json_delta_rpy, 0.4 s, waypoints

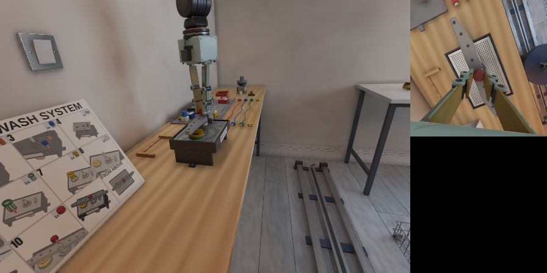R 677 -398 972, 0 -1 -100, -85 52 0, 28. Base. Camera 426 307 1162, 31 -87 -39, -95 -30 -7

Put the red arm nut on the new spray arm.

{"arm": {"position": {"x": 1.1, "y": 1.0, "z": -1.0}, "rotation": {"roll": 0.3, "pitch": -0.6, "yaw": -38.2}, "grip": 0.14}, "base": {"forward": 0.0, "left": -0.1, "turn_left": 0.0}}
